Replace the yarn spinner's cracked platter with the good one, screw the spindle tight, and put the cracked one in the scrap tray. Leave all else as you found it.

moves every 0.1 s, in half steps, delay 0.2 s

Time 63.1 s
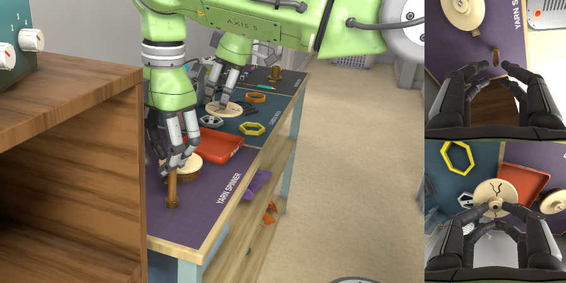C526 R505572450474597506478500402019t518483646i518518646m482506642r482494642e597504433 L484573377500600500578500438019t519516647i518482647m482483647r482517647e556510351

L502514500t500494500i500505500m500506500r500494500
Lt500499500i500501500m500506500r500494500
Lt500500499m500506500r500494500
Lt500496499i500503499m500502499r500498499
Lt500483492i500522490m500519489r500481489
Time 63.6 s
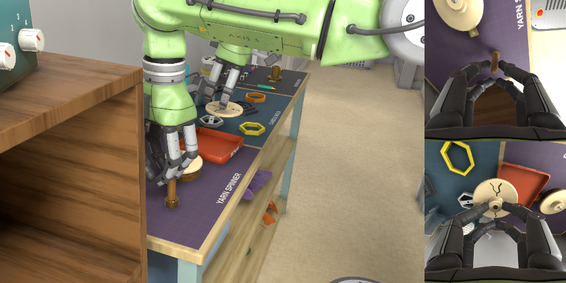C526 R506572450474597506478500402019t518483646i518518646m482506642r482494642e597504433 L484578378500600500578500438011t519512648i518485647m482491647r482508647e556511351

Lt500471483i500538476m500534475r500466475
Lt500464475i500549463m500543463r500457463
Lt500466476m500541465r500459465
Lt500469479i500546467m500539469r500461469
Lt500474485i500539476m500532478r500468478
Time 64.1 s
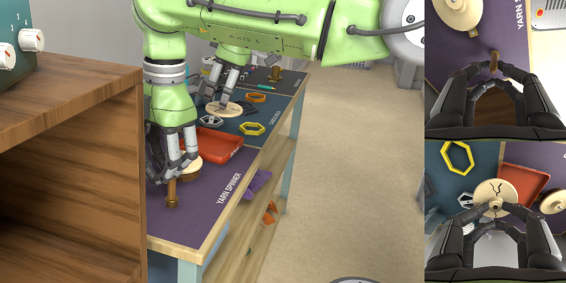C526 R505572450474597506478500402019t518483646i518518646m482506642r482494642e597504433 L484578377500600500578500438006t519508646i518486646m482495644r482504644e557511351

Lt500480490i500531483m500525485r500475485
L500498500t500484492i500526487m500520489r500480489
L500490500
L502478500500498500500
L502456500500494500500
L502438504500492500500
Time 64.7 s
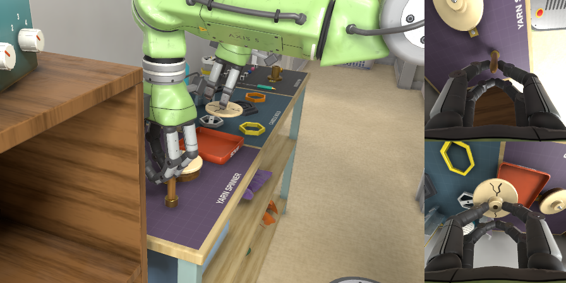C526 R505572450475597506478500402019t518483646i518518646m482506642r482494642e597504433 L484577378500600500578500438007t519509646i518486647m482495645r482505645e556511351

L505430526500486500500t500481491i500529486m500523487r500477487
L507434554500482498500t500478488i500533481m500527483r500473483
L508456582500482498500t500474485i500537477m500531479r500469479
L509484596500484500500t500471483i500541473m500535475r500465475
L509502596500486500500t500469479i500545468m500538470r500462470
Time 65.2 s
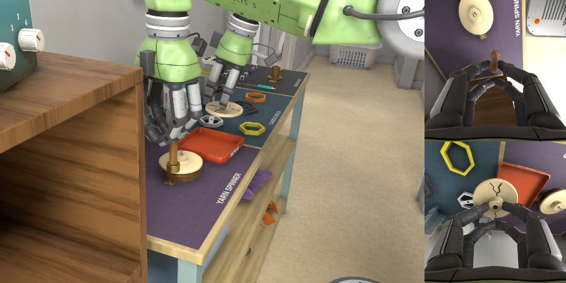C526 R506572450474597506478500402019t518483646i518518646m482506642r482494642e597504433 L485562383500600500584500446007t519509647i518486647m482495645r482505645e555509353

L508508584502488500500t500466476i500548463m500541465r500459465
L507518554502490500500t500467477m500541466
L504524522502494500500
L502518504r500459466
hold
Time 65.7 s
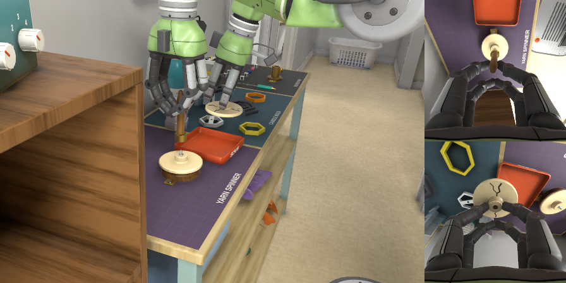C526 R505572450475597506478500402019t518483646i518518646m482506642r482494642e597504433 L487561405500600499590500457006t519508646i518486646m482495644r482504645e549508361

hold
hold
hold
L502506496
L502510496
L502512496
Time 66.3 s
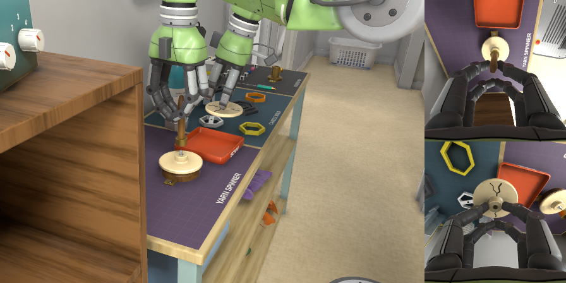C526 R505572450475597506478500402019t518483646i518518646m482506642r482494642e597504433 L487563405500600500590500457006t519508646i518486646m482495644r482504645e549508361

L500512498
L502512498
L504510500
L504508500
L504508500
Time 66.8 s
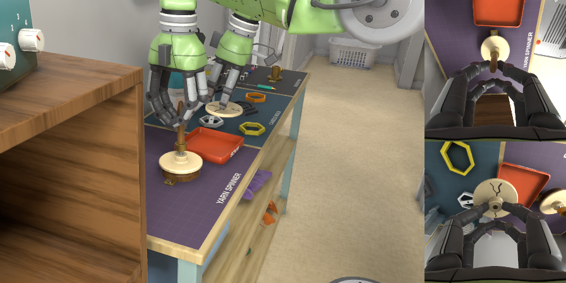C526 R505572450474597506478500402019t518483646i518518646m482506642r482494642e597504433 L487566405500600500591500458006t519508646i518486646m482495644r482504645e549508360

L504506500502502500500
L502504502502508500500
Rt500515494i501476489 L496502504500536500500
L493502507498568500500
L491502511500596500500
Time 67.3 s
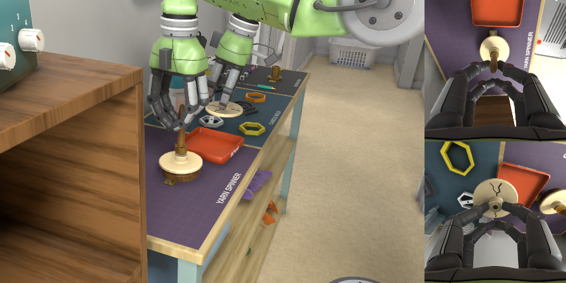C526 R505572450474597506478500402019t518483646i518518646m482506642r482494642e597504433 L487567404500600501590501455006t519508646i518486646m482495644r482504645e550509360

L491502515500614500500
L494500519500624500500
L498500520500624500500
L502500520500624500500
Ri501476489 L508500519500624500500
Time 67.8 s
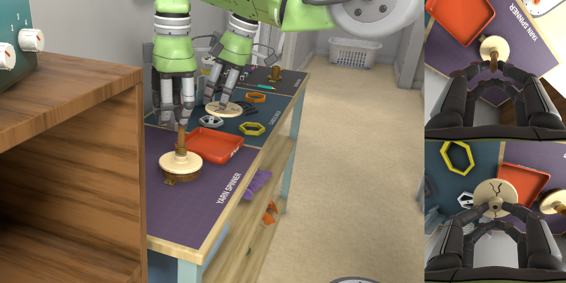C526 R505572450475597506478500402019t519483646i518518646m482506642r482494642e597504433 L484567407500600501525501403006t519508646i518486646m482495644r482504645e547507362

Ri501476489 L512500519500624500500
Ri501476489 L516500517500624500500
Ri501476489 L519500512500624500500
Ri501476489 L521500508500624500500
Ri501476489 L522500504500624500500
